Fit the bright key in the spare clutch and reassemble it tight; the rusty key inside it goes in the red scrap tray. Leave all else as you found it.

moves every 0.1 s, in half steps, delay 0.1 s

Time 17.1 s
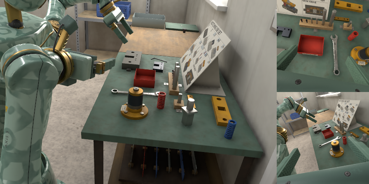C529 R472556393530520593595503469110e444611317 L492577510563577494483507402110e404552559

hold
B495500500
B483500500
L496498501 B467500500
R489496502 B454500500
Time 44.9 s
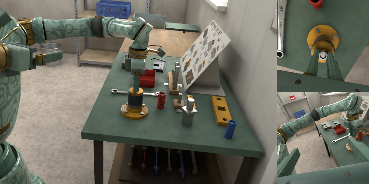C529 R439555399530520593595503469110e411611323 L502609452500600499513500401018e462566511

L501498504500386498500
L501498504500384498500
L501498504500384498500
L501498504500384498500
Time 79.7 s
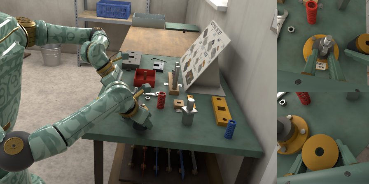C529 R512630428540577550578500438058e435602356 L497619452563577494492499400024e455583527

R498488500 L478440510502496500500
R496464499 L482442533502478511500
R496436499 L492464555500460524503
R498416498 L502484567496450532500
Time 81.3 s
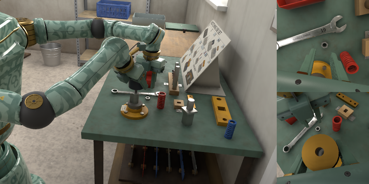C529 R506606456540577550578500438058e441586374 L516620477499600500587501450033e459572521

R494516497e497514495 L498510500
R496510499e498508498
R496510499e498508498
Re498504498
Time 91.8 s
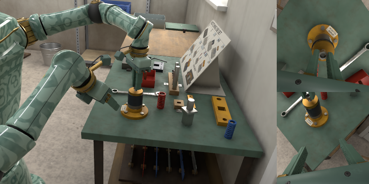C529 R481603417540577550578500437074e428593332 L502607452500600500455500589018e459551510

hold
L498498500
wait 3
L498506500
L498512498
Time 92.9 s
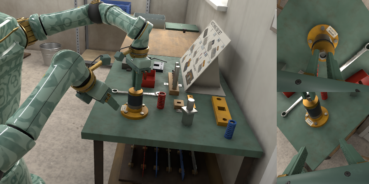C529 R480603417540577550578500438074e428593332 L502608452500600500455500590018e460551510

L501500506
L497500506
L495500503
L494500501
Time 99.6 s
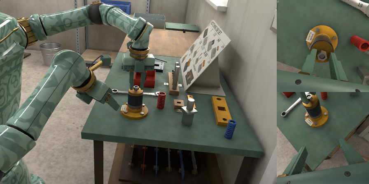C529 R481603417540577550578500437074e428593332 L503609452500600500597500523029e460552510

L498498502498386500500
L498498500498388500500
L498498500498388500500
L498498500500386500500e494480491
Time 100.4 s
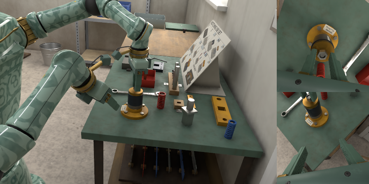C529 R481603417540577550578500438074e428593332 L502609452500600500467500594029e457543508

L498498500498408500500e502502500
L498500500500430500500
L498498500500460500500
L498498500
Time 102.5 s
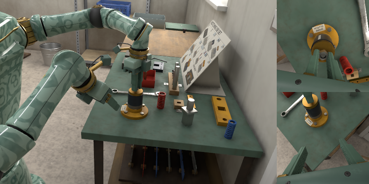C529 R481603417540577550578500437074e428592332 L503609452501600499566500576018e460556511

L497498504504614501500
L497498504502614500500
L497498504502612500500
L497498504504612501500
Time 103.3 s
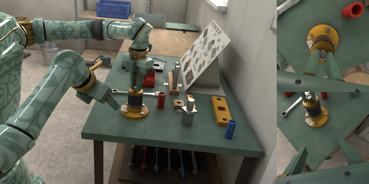C529 R481603417540577550578500438074e428592332 L502609452500600499569499427018e462569510

L499498504502614500500
L502498502502614500500
L502498502502614500500e503514492
L502498502502614500500e503504496
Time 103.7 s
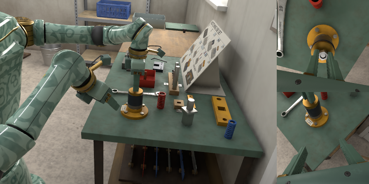C529 R481603417540577550578500438074e428592332 L502609452500600499492499400018e463576509

L502498500502614500500e500498498
L500498500502610500500e501496496
L500498500502592500500e500496498
L500498500502570500511
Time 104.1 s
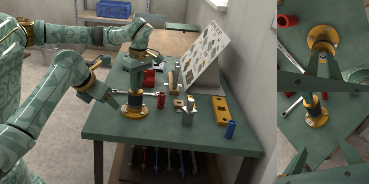C529 R481603417540577550578500438074e428593332 L502609452500600500423500436018e463576508

L500498500500540500500
hold
L498498500
hold
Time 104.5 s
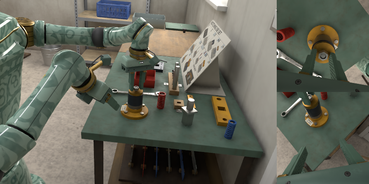C529 R481603417540577550578500438074e428593332 L502609452500600500410500457029e463577508

hold
hold
L498498500500454498500
L498498500500408498500
L500498500500388498500
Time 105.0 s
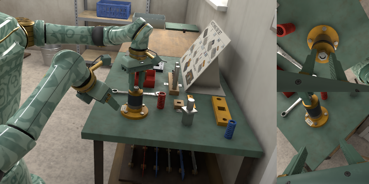C529 R481603417540577550578500438074e428593332 L502609452500600500421500438029e463576508

L500498500500386500500
L498498502498386500500
L498498502498386498500
L498498500500386498500
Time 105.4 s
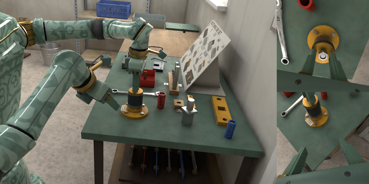C529 R481603417540577550578500438074e428593332 L502609452500600500504500400029e462567511

L498498500500388500500
L498498500498388500500
L500498502498388498500
L500498500500386498500
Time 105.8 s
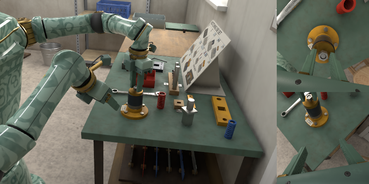C529 R481603417540577550578500438074e428593332 L502609452500600500576500435029e461560511

L498498500500386498500
L498498500498386500500
L498498500498388500500
L500498500498386498500e494462491
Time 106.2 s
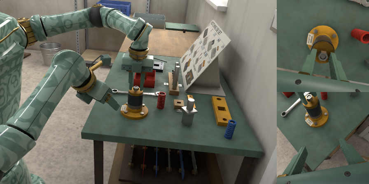C529 R481603417540577550578500438074e428593332 L502609452500600500600500503029e460555511

L498498500500386498500
L498498502498388500500
L498498502498388500500
L498498500498386500500
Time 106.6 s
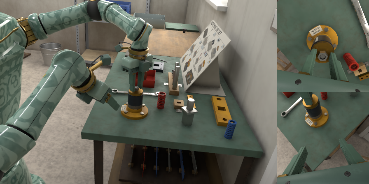C529 R481603417540577550578500438074e428593332 L502609452500600500565500576029e459548510

L498498500498386498500
L500498500498388498500e495482493
L498498500498388500500e499492494
L498498500498386500500e500500500
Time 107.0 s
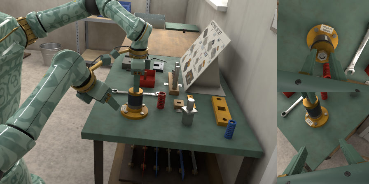C529 R481603417540577550578500438074e428593332 L502609452500600500488500599029e457542508

L498500500500390500500e504510503
L500500500500408500500
L498498502498430498500
L498496500498460498500
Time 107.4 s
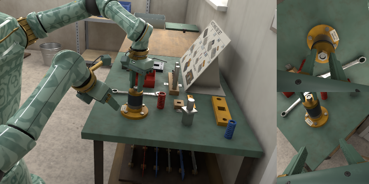C529 R481603417540577550578500437074e428593332 L502609452500600500424500566029e457543507

hold
hold
L500500502500502500471
hold
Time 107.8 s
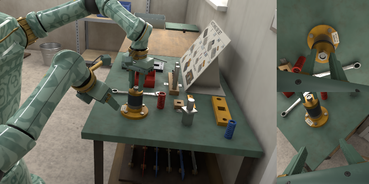C529 R481603417540577550578500437074e428593332 L502609452500600500417500556024e457541507

hold
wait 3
L498500502502546500500
L498500502502592500500
L498500502502612502500
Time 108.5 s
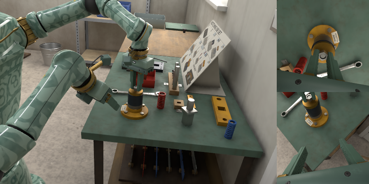C529 R481603417540577550578500438074e428593332 L502609452500600500425500566018e457542508

L498500502502614502500
L498500502502616500500
L498500502502616500500
L498500502504614501500
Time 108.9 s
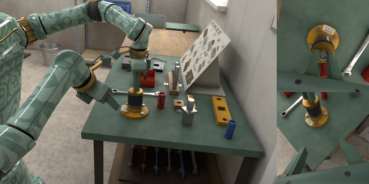C529 R481603417540577550578500438074e428593332 L502609452500600499509501600018e459552511

L498500502504612501500
L498500502502612500500
L498500502502614500500
L498500502504614501500
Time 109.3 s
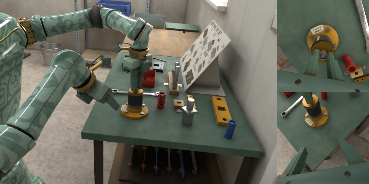C529 R481603417540577550578500438074e428593332 L502609452500600499573500568018e461557511

L498500502504614501500
L498500502502612500500
L498500502502614500500
L498500502502614500500
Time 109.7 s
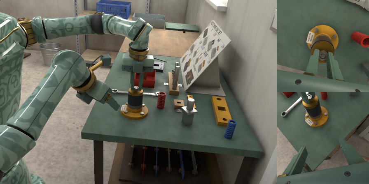C529 R481603417540577550578500437074e428593332 L502609452500600499598500482018e462565511

L498500502502612502500
L498500502502614502500
L498500502502614500500
L498500502502614500500
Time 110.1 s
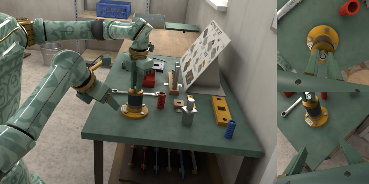C529 R481603417540577550578500437074e428593332 L502609452500600500561500421018e462570510

L498500502502612500500
L498500502502612500500
L498500502502614500500e501508494
L498500502502614500500e500496498
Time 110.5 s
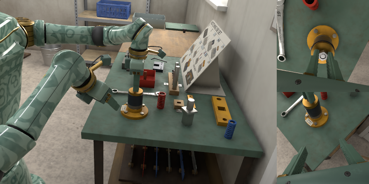C529 R481603417540577550578500438074e428593332 L502609452500600499483499402018e463577508

L498498502502610500500e500494500
L498498502502592500500
L498498502502570500511e502496498
L498498502502540500500
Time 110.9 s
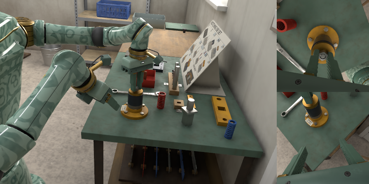C529 R481603417540577550578500438074e428593332 L502609452500600499419500442018e463577508

hold
hold
hold
hold
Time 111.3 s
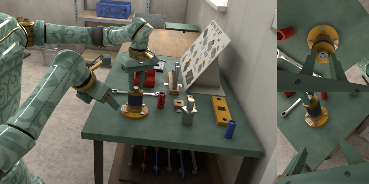C529 R481603417540577550578500438074e428593332 L502609452500600500410500457029e463576508

L498498500500454500500
L498500500500408500500
L500498500500388498500
L500498500498386498500
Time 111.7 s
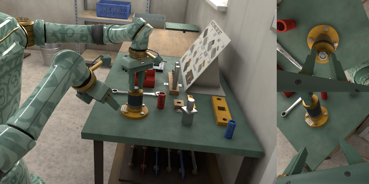C529 R481603417540577550578500438074e428593332 L502609452500600500436500423029e463572510

L498498502498386498500
L498498502498386500500
L498498500500388500500
L500498500500388500500
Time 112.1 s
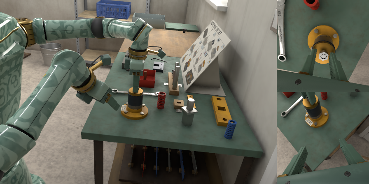C529 R481603417540577550578500438074e428593332 L502609452500600500504500400029e462566511

L498498500500386498500
L498498500498386498500
L498498500498388498500
L500498500498388500500
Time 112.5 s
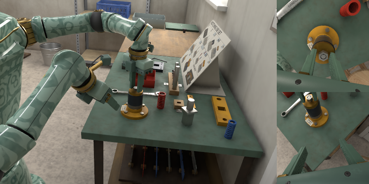C529 R481603417540577550578500438074e428593332 L502609452500600500577500436029e461560511

L500498500500386500500
L498498500500386500500
L498498500498388498500
L498498500498386498500
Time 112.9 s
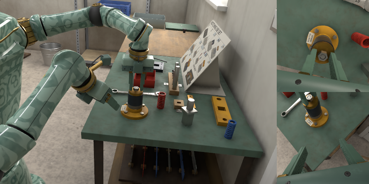C529 R481603417540577550578500438074e428593332 L502609452500600500599500513029e460553510

L498498502498386500500e491464492
L500498500498388500500
L500498500498388500500
L498498500500386498500
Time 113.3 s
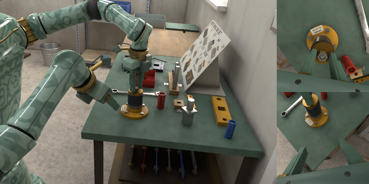C529 R481603417540577550578500437074e428593332 L502610452500600500548500588029e458545508

L498500502500386498500e495482491
L498500500498386500500e498496500
L498500500498388500500e502504500
L498500500498390500500e501506504
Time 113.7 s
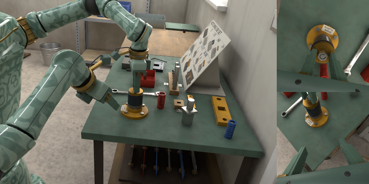C529 R481603417540577550578500438074e428593332 L502610452500600500467500594029e457543507

L498498500498408498500
L498498502500430498500
L498498500500460500500e501498496
hold
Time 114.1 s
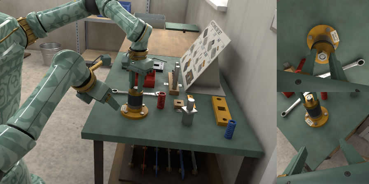C529 R481603417540577550578500438074e428593332 L502610452500600500421500561029e457541507

hold
L500498502500502500471
hold
hold
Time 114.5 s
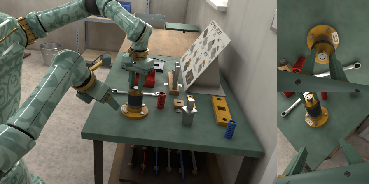C529 R481603417540577550578500438074e428593332 L502610452500600500418500557029e457542507

hold
hold
hold
hold
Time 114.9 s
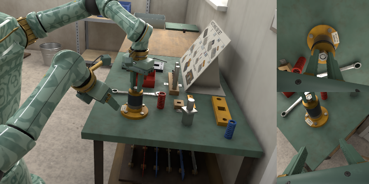C529 R481603417540577550578500437074e428593332 L502610452500600500418500557018e457542507

hold
L498498500500546500500
L498500500500592500500
L498500500502612500500
L498500502502612500500
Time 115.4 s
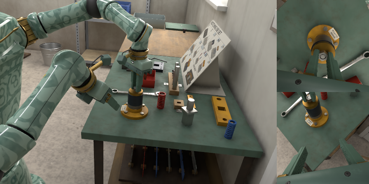C529 R481603417540577550578500438074e428593332 L502610452500600500449500586018e458545509

L496500501502612502500
L496500501502614502500
L496500501502614502500
L496500501502614500500
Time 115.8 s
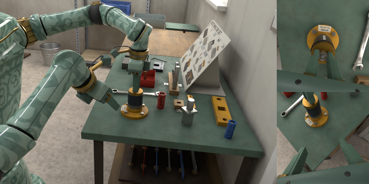C529 R481603417540577550578500437074e428593332 L502610452500600499529501596018e460552511

L496500501502614500500
L496500501504614501500
L498500502504614501500
L498500502504614501500
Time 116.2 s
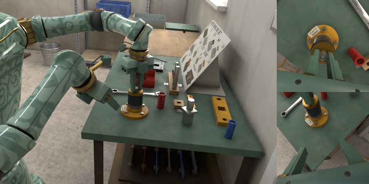C529 R481603417540577550578500437074e428593332 L502610452500600499590500543018e461559512

L498500502502614500500
L498500502502614500500
L498500502502614500500
L498500502502612500500
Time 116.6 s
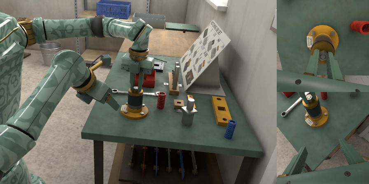C529 R481603417540577550578500438074e428593332 L502610452500600499592500461018e462566511

L498500502502612500500
L498500502502614500500
L498500502502614502500
L498500500502614502500
